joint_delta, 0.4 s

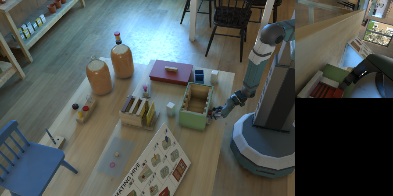R joints 50 74 106 -67 -70, 414 -465 871, -1 -87 -49, 100 -2 2, 15, tips 15 25 125, 16 66 126, 6 45 63. Torso joints 796. Base. Camera 1393 -439 2065, -62 -26 -74, -30 95 -8

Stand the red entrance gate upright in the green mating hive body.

R499500500500500506t500496500i499506500m500500511
